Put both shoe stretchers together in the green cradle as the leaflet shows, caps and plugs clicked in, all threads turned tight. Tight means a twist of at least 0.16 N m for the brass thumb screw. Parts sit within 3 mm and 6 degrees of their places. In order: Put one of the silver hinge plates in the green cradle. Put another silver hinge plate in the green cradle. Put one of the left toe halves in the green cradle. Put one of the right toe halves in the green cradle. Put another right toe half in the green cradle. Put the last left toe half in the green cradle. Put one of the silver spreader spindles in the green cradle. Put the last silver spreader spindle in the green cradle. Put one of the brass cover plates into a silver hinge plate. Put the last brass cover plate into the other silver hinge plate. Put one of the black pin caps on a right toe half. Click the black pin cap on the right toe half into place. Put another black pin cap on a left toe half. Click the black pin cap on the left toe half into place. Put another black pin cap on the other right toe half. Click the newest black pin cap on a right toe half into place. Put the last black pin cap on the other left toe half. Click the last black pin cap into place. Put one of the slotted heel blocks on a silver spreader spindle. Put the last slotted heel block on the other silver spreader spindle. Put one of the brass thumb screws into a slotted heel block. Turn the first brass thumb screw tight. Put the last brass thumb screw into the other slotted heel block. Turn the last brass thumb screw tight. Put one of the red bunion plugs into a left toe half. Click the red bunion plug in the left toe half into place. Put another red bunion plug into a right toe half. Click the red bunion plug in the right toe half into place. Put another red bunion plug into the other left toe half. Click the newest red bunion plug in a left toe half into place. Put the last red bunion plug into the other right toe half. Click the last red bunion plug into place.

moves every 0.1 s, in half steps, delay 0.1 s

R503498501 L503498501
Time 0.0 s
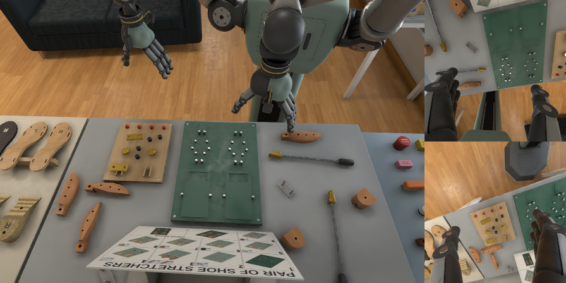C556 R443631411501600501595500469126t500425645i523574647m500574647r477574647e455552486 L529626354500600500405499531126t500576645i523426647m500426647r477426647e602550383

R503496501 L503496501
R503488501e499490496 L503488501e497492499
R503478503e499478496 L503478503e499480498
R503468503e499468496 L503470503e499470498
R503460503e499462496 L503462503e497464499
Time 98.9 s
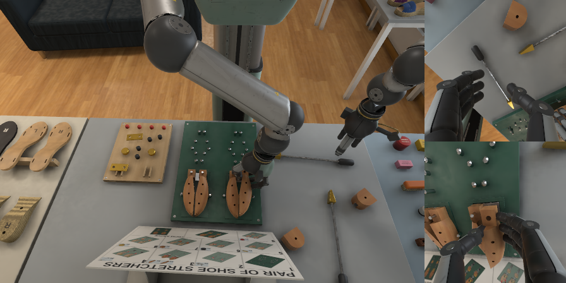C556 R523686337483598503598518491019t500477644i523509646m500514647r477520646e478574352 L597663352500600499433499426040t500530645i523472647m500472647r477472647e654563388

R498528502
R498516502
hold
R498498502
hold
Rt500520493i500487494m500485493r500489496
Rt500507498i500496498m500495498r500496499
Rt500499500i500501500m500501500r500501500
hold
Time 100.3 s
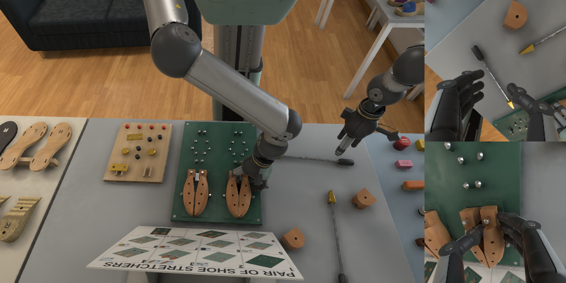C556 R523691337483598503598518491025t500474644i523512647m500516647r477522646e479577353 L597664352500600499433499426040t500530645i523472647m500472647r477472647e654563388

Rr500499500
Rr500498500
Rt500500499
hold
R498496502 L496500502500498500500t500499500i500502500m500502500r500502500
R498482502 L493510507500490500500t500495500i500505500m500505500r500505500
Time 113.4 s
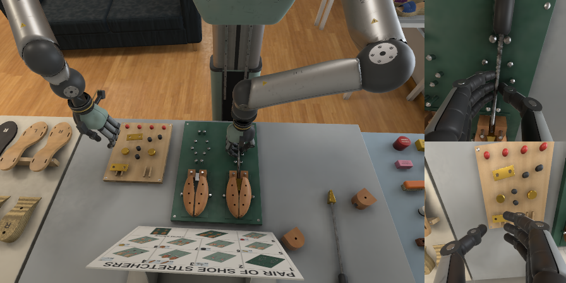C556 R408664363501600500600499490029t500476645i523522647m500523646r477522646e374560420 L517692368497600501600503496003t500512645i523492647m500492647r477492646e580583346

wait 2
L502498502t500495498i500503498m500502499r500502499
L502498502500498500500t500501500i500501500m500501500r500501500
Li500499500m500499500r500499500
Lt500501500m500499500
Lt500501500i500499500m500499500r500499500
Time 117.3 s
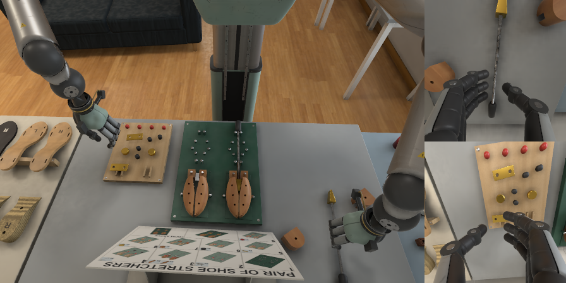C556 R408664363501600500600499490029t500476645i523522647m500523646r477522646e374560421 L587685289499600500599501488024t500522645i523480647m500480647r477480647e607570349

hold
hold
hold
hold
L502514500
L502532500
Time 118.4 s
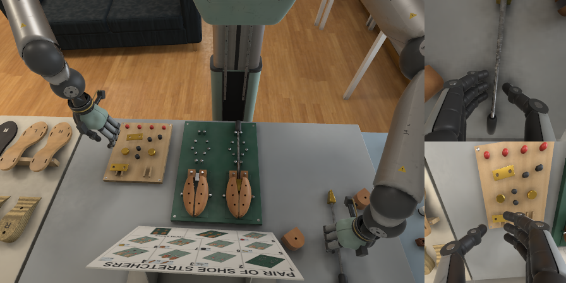C556 R408664363501600500600499490029t500476645i523522647m500523646r477522646e374560421 L586697288499600500599501488024t500522645i523480647m500480647r477480647e601581349

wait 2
Lm500499500
L502504504r500499500
hold
Li500499500
hold
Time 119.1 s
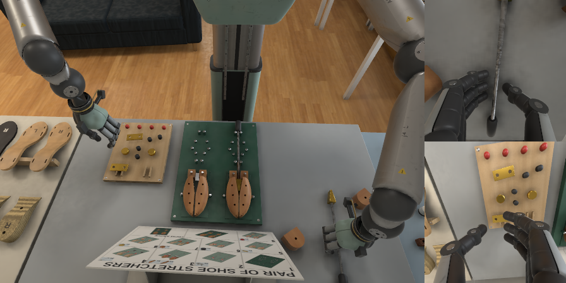C556 R408664363501600500600499490029t500476645i523522647m500523646r477522646e374560420 L586697288499600500599501488024t500521645i523480647m500480647r477480647e601582349

hold
L503500506t500497500i500504500m500504500r500503500
L503496506t500496500i500505500m500505500r500505500
Lt500496500i500505500m500505500
Lt500496500i500505500m500505500r500505500
Lt500496500i500505500m500505500r500505500
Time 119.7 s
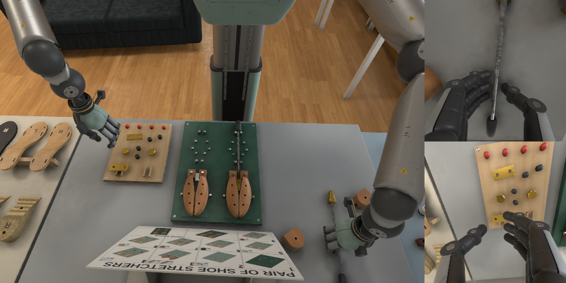C556 R408664363501600500600499490029t500476645i523522647m500523646r477522646e374560420 L586697288499600500599501488015t500518645i523485647m500485647r477485647e602581349

Lt500496500i500505500m500505500r500505500
Lt500496500i500505500m500505500r500505500
Lt500496500i500505500m500505500r500505500
Lt500496500i500505500m500506500r500505500
Lt500501500i500503500m500501500r500501500
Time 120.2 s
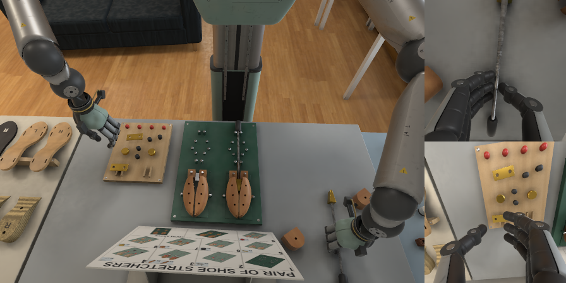C556 R408664363501600500600499490029t500476645i523522647m500523646r477522646e374560420 L586697288499600500599501488004t500514645i523491647m500492647r477491647e602581349

Lt500496499i500502499m500502499r500502499
Lt500492497i500503498m500504498r500504498
Lt500489495i500504497m500505497r500505497
L502496502
L502480502t500489496i500506498m500506498r500506498
L500462504t500490496
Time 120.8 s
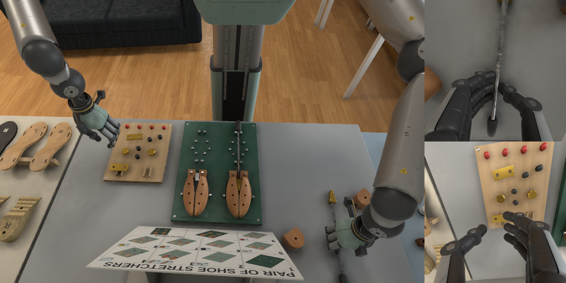C556 R408664363501600500600499490029t500476645i523522647m500523646r477522646e374560420 L586696288499600500599501488003t500512644i523491646m500492647r477492646e603580349

L500448504
L499438506500502500500
L493432509500506500500
L488428514500512500500
L475428523500522500500
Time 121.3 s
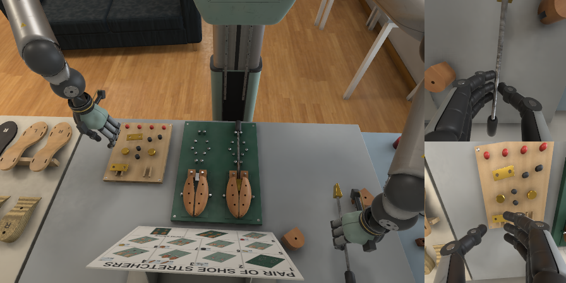C556 R408664363501600500600499490029t500476645i523522647m500523646r477522646e374560421 L585681289499600500599501485003t500512645i523492647m500492647r477492647e611569350

L460430535500534500500
Re501498492 L442444552502550500500e506450501
L425458566502564500500e498454496
Re501504494 L413478575500574500500e487472494
L405490578500580500500e474480489
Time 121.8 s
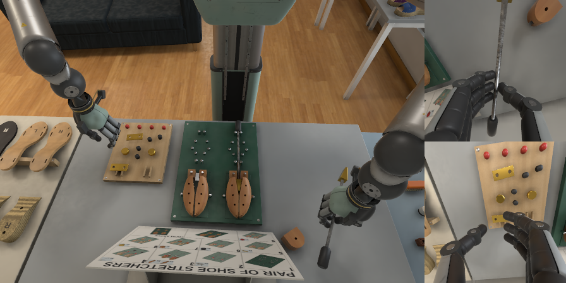C556 R408664363501600500600499490029t500476645i523522647m500523646r477522646e374560420 L570666302499600499582500443003t500512645i523492647m500492647r477492647e613556351

L403498580502582502500e462484485
L403498578502582502500e451484482
L401498583500584500500e439486479
L403498582500582500500e433488480
L403498580500582502500e423490481
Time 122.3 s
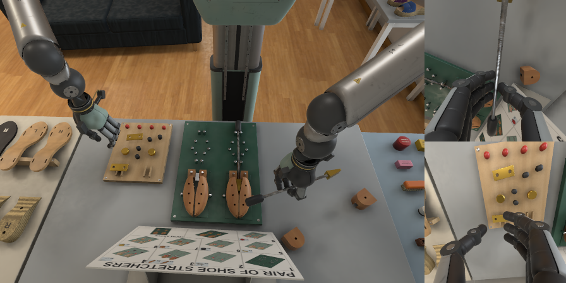C556 R408664363501600500600499490029t500476645i523522647m500523646r477522646e374560421 L543666324499600500517500402003t500512645i523492647m500492647r477492647e599552346

L403498580500584502500
L405496578500582500500
L401498583500582500500
L401498581500582502500
L401498583500584502500e388492508
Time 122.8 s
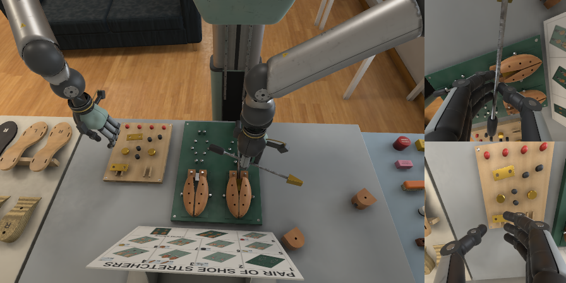C556 R408664363501600500600499490029t500476645i523522647m500523646r477522646e374560420 L515666347499600500442500419003t500512645i523492647m500492647r477492647e573550344

L407498578500582502500e387490516
L407498580500582500500
L409506576500578502500e395512527
L416520571500570502500e414550525
L440540550498550502500e449580514
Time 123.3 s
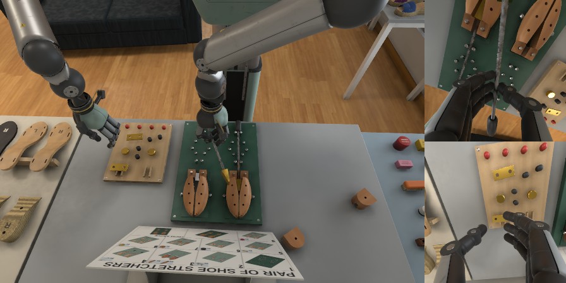C556 R408664364501600500600499490029t500476645i523522647m500523646r477522646e374560420 L489668368499600501402499483003t500512645i523492647m500492647r477492647e545553350

L466558532498534502500e469592512
Re501498496 L488552514500516500500e491578507
L499540506e499564506
L504520503e504536501
L502504504
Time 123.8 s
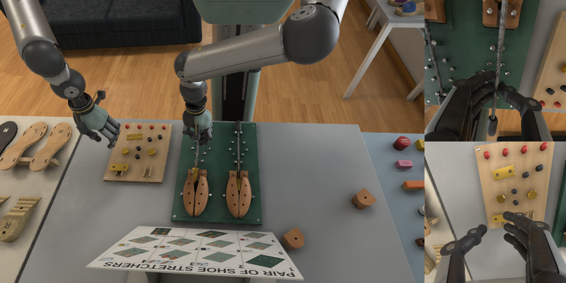C556 R408664363501600500600499490029t500476645i523522647m500523646r477522646e374560420 L482680374499600501400499504003t500512645i523492647m500492647r477492647e542571351

hold
hold
hold
hold
hold
